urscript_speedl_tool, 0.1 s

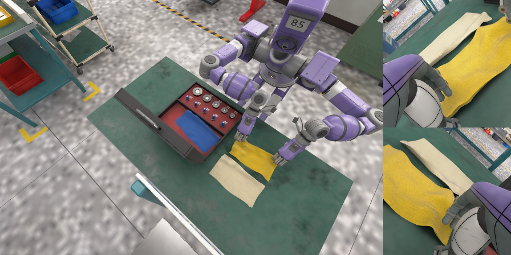R 265 879 394, -1 100 -1, -49 -1 -87, 36, tips 15 21 124, 21 72 125, 4 73 125, -12 74 122. L 423 877 281, -1 100 -1, 76 1 64, 37, tips 15 -21 125, 21 -73 126, 4 -73 125, -12 -74 122. Base. Camera 919, -1 89 45, 100 1 0

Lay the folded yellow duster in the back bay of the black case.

speedl(in_tool([-0.005, -0.002, 0.027, 0.00, 0.00, 0.00]), a=5) # right
rq_move(156) # right
set_thumb([0.000, 0.000, 0.000]) # right
set_index([0.000, 0.000, 0.000]) # right
set_middle([0.000, 0.000, 0.000]) # right
set_ring([0.000, 0.000, 0.000]) # right
speedl(in_tool([-0.004, 0.006, 0.036, 0.00, 0.00, 0.00]), a=5) # left
rq_move(157) # left
set_thumb([0.000, 0.000, 0.000]) # left
set_index([0.000, 0.000, 0.000]) # left
set_middle([0.000, 0.000, 0.000]) # left
set_ring([0.000, 0.000, 0.000]) # left
set_base([0.000, 0.000, 0.00])
